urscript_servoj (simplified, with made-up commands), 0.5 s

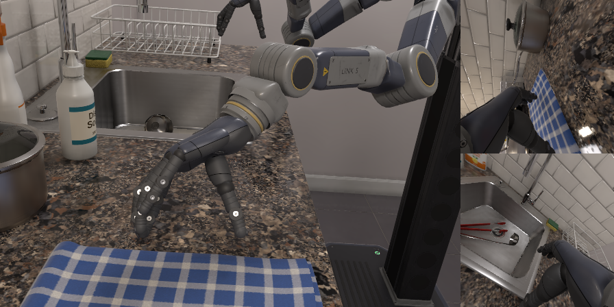R joints 10 55 -40 106 18 -116 40, 499 -75 1049, 0 0 -100, 100 0 0, 96, tips 15 -12 123, 21 106 124, 4 106 125, -13 107 122, -28 104 102. L joints 57 71 -33 29 26 -43 -44, 560 767 966, -5 61 -79, -99 -13 -3, 96, tips 15 13 123, 21 -105 125, 4 -106 125, -12 -107 122, -28 -104 102. Torso joints 583. Camera 528 1230 1284, -1 -91 -42, -100 -1 7
right: servoj([0.1717, 0.9678, -0.6949, 1.8513, 0.3210, -2.0203, 0.6899])
right: rq_move(0)
right: set_thumb([0.015, -0.012, 0.123])
right: set_index([0.021, 0.106, 0.124])
right: set_middle([0.004, 0.106, 0.125])
right: set_ring([-0.013, 0.107, 0.122])
right: set_little([-0.028, 0.104, 0.102])
left: servoj([0.9901, 1.2369, -0.5749, 0.5107, 0.4544, -0.7576, -0.7748])
left: rq_move(0)
left: set_thumb([0.015, 0.013, 0.123])
left: set_index([0.021, -0.105, 0.125])
left: set_middle([0.004, -0.106, 0.125])
left: set_ring([-0.012, -0.107, 0.122])
left: set_little([-0.028, -0.104, 0.102])
set_torso([0.583])

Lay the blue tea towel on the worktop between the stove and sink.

left: servoj([0.9719, 1.2135, -0.5736, 0.4566, 0.4410, -0.6894, -0.7681])
left: set_index([0.021, -0.106, 0.124])
left: set_ring([-0.012, -0.106, 0.122])
